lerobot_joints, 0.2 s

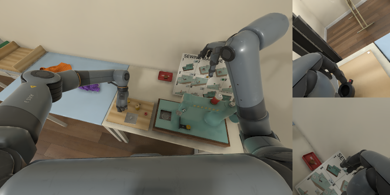R joints 17 39 2 135 35 -106 26, 506 -288 362, 4 -5 -100, 100 6 3, 96, tips 17 -13 122, 29 106 123, 6 107 125, -18 107 121. L joints 67 38 -97 61 -68 87 28, 455 149 50, 0 1 -100, 100 -6 0, 15, tips 16 -23 124, 25 -67 125, 6 -44 66, -13 -40 58. Torso joints 734. Base. Camera 120 -2 695, 54 -1 -84, -3 -100 0
{"right_j1.pos": 16.9, "right_j2.pos": 39.0, "right_j3.pos": 1.8, "right_j4.pos": 135.1, "right_j5.pos": 35.0, "right_j6.pos": -105.6, "right_j7.pos": 25.5, "right_grip.pos": 100, "right_thumb_x.pos": 17.0, "right_thumb_y.pos": -12.7, "right_thumb_z.pos": 121.9, "right_index_x.pos": 29.1, "right_index_y.pos": 106.0, "right_index_z.pos": 123.5, "right_middle_x.pos": 5.6, "right_middle_y.pos": 107.0, "right_middle_z.pos": 124.6, "right_ring_x.pos": -18.0, "right_ring_y.pos": 106.8, "right_ring_z.pos": 121.1, "left_j1.pos": 66.7, "left_j2.pos": 37.8, "left_j3.pos": -97.5, "left_j4.pos": 61.4, "left_j5.pos": -68.2, "left_j6.pos": 87.3, "left_j7.pos": 27.6, "left_grip.pos": 16, "left_thumb_x.pos": 15.7, "left_thumb_y.pos": -23.4, "left_thumb_z.pos": 123.6, "left_index_x.pos": 25.3, "left_index_y.pos": -66.7, "left_index_z.pos": 125.2, "left_middle_x.pos": 5.6, "left_middle_y.pos": -43.8, "left_middle_z.pos": 66.5, "left_ring_x.pos": -13.3, "left_ring_y.pos": -40.2, "left_ring_z.pos": 58.3, "t1.pos": 734.3, "forward.pos": 0.0, "left.pos": 0.0, "turn_left.pos": 0.0}

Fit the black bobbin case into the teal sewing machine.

{"right_j1.pos": 16.8, "right_j2.pos": 39.0, "right_j3.pos": 1.9, "right_j4.pos": 135.2, "right_j5.pos": 35.1, "right_j6.pos": -105.6, "right_j7.pos": 25.5, "right_grip.pos": 100, "right_thumb_x.pos": 16.8, "right_thumb_y.pos": -12.7, "right_thumb_z.pos": 121.9, "right_index_x.pos": 29.1, "right_index_y.pos": 105.9, "right_index_z.pos": 123.5, "right_middle_x.pos": 5.6, "right_middle_y.pos": 107.0, "right_middle_z.pos": 124.6, "right_ring_x.pos": -18.0, "right_ring_y.pos": 106.8, "right_ring_z.pos": 121.1, "left_j1.pos": 68.5, "left_j2.pos": 38.2, "left_j3.pos": -97.9, "left_j4.pos": 63.3, "left_j5.pos": -69.4, "left_j6.pos": 88.9, "left_j7.pos": 25.7, "left_grip.pos": 1, "left_thumb_x.pos": 17.5, "left_thumb_y.pos": -34.9, "left_thumb_z.pos": 121.7, "left_index_x.pos": 24.3, "left_index_y.pos": -55.6, "left_index_z.pos": 122.1, "left_middle_x.pos": 5.6, "left_middle_y.pos": -43.8, "left_middle_z.pos": 63.7, "left_ring_x.pos": -13.3, "left_ring_y.pos": -41.2, "left_ring_z.pos": 57.5, "t1.pos": 734.4, "forward.pos": 0.1, "left.pos": 0.0, "turn_left.pos": 0.0}
